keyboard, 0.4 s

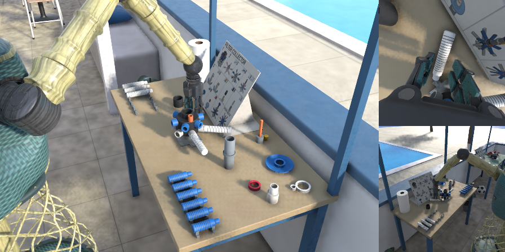R 4 906 1449, 0 100 0, 78 0 -63, 44. Base. Camera 1775, -1 57 82, 100 2 0

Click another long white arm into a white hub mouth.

> a1 f40
